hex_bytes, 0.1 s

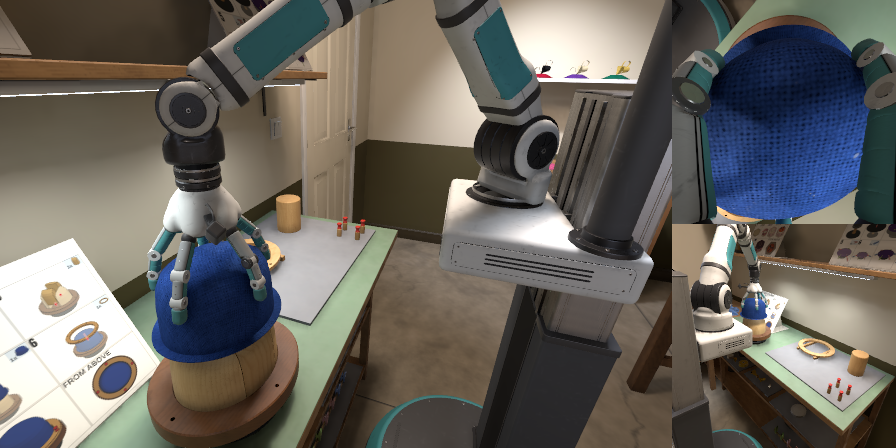R -187 291 449, 0 100 0, -90 -1 43, 153, tips 0 -89 146, 91 -31 143, 49 67 148, -49 67 148, -91 -31 142. Base. Camera 1349, 1 40 92, 100 -2 0

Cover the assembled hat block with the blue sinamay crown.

7F97FF8218008008001FB800800800800800800800800800800800800800800800800800800
